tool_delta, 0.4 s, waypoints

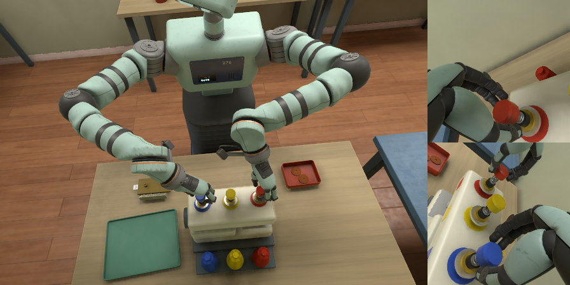R -74 638 245, -2 100 0, 96 2 -30, 33, tips 13 17 104, 20 62 105, 5 62 105. L 95 641 258, -1 100 1, -54 -1 84, 32, tips 13 -17 105, 20 -62 105, 6 -62 106. Base. Camera 903, -5 83 55, 100 6 0

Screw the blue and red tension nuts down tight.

R501502499498500406501t500500500i500500500m500501500 L499500499501499406500t500500500i500500500m500500500 B500500500
